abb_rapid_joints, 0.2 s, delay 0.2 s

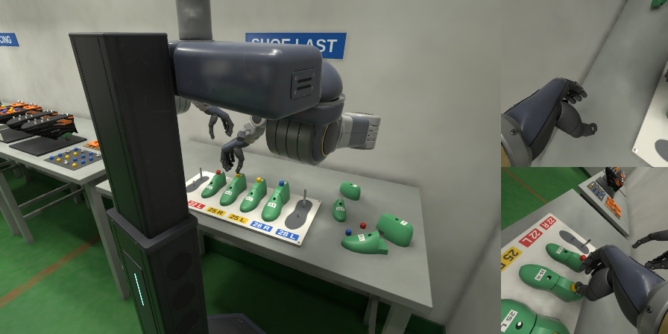R joints -4 76 -93 86 86 -50 -17, 303 195 98, 0 0 -100, -25 97 0, 25, tips 16 27 123, 22 67 126, 4 67 126, -13 67 121, -28 69 109. L joints 96 86 -94 106 93 -51 -13, 420 381 156, 0 0 -100, -94 34 0, 60, tips 15 -9 125, 21 -84 125, 4 -84 125, -12 -85 122, -28 -87 109. Torso joints 593. Base. Camera -311 -438 545, 67 59 -45, 66 -75 0
T_ROB_R: MoveAbsJ [-3.9,75.6,-93.0,86.5,86.0,-50.5,-17.1], vmax, fine, tool0;
T_ROB_R: g_MoveTo 25.4;
T_ROB_R: Set_thumb [15.8,26.5,123.5];
T_ROB_R: Set_index [21.5,67.3,125.7];
T_ROB_R: Set_middle [4.4,66.6,125.5];
T_ROB_R: Set_ring [-12.8,67.3,121.3];
T_ROB_R: Set_little [-27.7,69.2,109.4];
T_ROB_L: MoveAbsJ [96.5,86.0,-93.7,106.3,92.7,-51.3,-12.8], vmax, fine, tool0;
T_ROB_L: g_MoveTo 60.2;
T_ROB_L: Set_thumb [15.1,-9.2,124.5];
T_ROB_L: Set_index [21.3,-84.5,125.3];
T_ROB_L: Set_middle [3.8,-84.3,125.4];
T_ROB_L: Set_ring [-12.5,-84.9,121.6];
T_ROB_L: Set_little [-27.6,-87.3,109.1];
Set_torso [593.0];
Set_base [0.0,0.0,0.0];

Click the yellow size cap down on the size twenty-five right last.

T_ROB_R: MoveAbsJ [-3.5,75.0,-93.0,86.7,85.9,-50.4,-17.7], vmax, fine, tool0;
T_ROB_R: g_MoveTo 25.2;
T_ROB_R: Set_thumb [14.6,26.7,125.4];
T_ROB_R: Set_index [21.5,67.4,125.7];
T_ROB_R: Set_ring [-12.7,67.4,121.3];
T_ROB_R: Set_little [-27.6,69.4,109.5];
T_ROB_L: MoveAbsJ [96.3,86.1,-93.5,106.1,92.9,-51.5,-12.9], vmax, fine, tool0;
T_ROB_L: Set_thumb [15.2,-8.6,124.6];
T_ROB_L: Set_index [21.3,-84.7,125.3];
T_ROB_L: Set_middle [3.8,-84.5,125.4];
T_ROB_L: Set_ring [-12.5,-85.2,121.6];
T_ROB_L: Set_little [-27.3,-86.7,108.8];
Set_torso [591.6];
Set_base [0.1,0.2,0.0];
